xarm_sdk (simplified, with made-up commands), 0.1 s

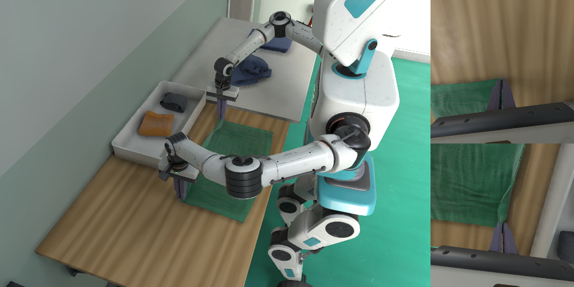R 492 -186 814, 0 0 -100, 100 -6 0, 4. L 521 272 813, 0 0 -100, 100 -6 0, 4. Base. Camera 242 941 1788, 17 -69 -70, -96 -26 3
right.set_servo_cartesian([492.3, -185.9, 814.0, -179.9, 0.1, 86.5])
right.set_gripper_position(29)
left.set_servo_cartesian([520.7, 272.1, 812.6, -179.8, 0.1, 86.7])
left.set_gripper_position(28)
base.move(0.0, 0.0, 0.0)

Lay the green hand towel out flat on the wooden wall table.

right.set_servo_cartesian([494.0, -186.5, 813.0, -180.1, 0.1, 86.4])
right.set_gripper_position(129)
left.set_servo_cartesian([522.3, 271.6, 812.1, -180.0, 0.0, 86.7])
left.set_gripper_position(127)
base.move(0.0, 0.1, 0.0)
